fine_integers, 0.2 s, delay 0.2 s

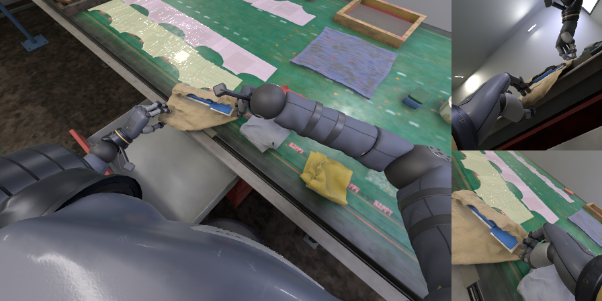R 493 132 877, 1 25 -97, 97 24 7, 2, tips 15 36 124, 23 55 125, 6 50 125, -10 40 66, -21 39 59. L 406 371 836, 80 -34 -50, -46 20 -87, 35, tips 15 -22 124, 23 -72 125, 6 -72 125, -10 -41 66, -21 -39 60. Base. Head 22 62. Camera 110 24 1348, 43 18 -88, 38 -93 0
49261,13219,87688,-18242,-23541,-3003,158,1507,3619,12415,2344,5541,12532,629,5013,12514,-990,4023,6628,-2095,3946,5927,40597,37130,83593,-12770,19449,-11188,3457,1503,-2239,12414,2346,-7191,12519,649,-7202,12518,-985,-4054,6571,-2141,-3922,5952,0,0,0,3860,10827

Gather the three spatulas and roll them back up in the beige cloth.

49258,13206,87713,-18245,-23540,-3004,0,1486,4164,12424,2350,4885,12543,638,4787,12570,-995,4027,6645,-2144,3938,5897,40481,37203,83675,-12767,19448,-11194,3557,1515,-2163,12411,2343,-7226,12517,662,-7223,12516,-992,-4084,6578,-2124,-3926,5955,2,0,0,3867,10827
